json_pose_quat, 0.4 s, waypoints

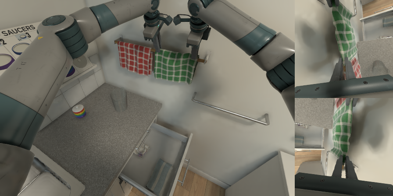R 806 -110 1385, 45 -15 -88, 83 -30 47, 11. L 871 78 1380, 44 -15 -88, -83 29 -47, 11. Base. Head 10 42. Camera 141 14 1671, 73 13 -67, 17 -99 0
{"right": {"position": [0.806, -0.110, 1.385], "rotation": [0.198, 0.793, 0.557, 0.144], "gripper": 0.011}, "left": {"position": [0.871, 0.078, 1.380], "rotation": [0.140, -0.561, 0.792, -0.196], "gripper": 0.011}, "base": [0.000, 0.000, 0.000], "head": [0.173, 0.734]}

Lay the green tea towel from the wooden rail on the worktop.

{"right": {"position": [0.802, -0.109, 1.392], "rotation": [0.198, 0.794, 0.557, 0.144], "gripper": 0.009}, "left": {"position": [0.866, 0.080, 1.388], "rotation": [0.140, -0.561, 0.792, -0.195], "gripper": 0.003}, "head": [0.171, 0.734]}
